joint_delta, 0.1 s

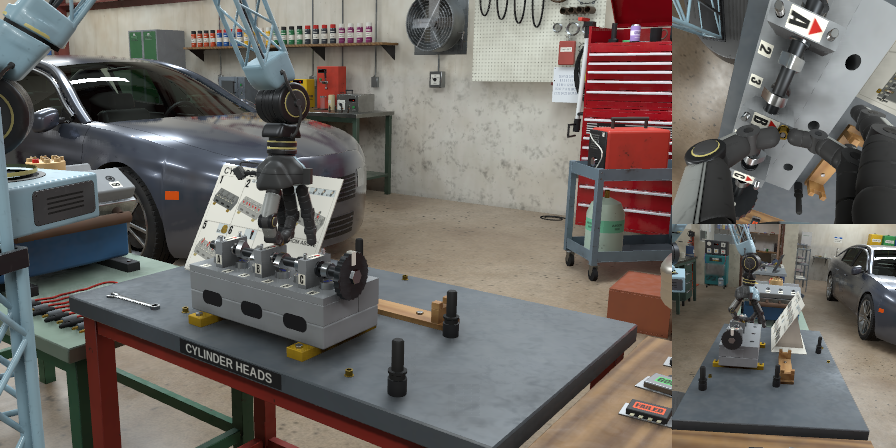R joints 48 31 10 124 -18 30 -28, 440 -339 179, -9 -1 -100, 99 8 -9, 8, tips 0 -17 157, 30 95 175, 0 14 160, -30 98 175. Torso joints 609. Camera -809 -1011 524, 89 39 -21, 40 -92 0

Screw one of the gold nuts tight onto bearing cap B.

R497502497499499500504502t500499500i500500500m500501500r500500500
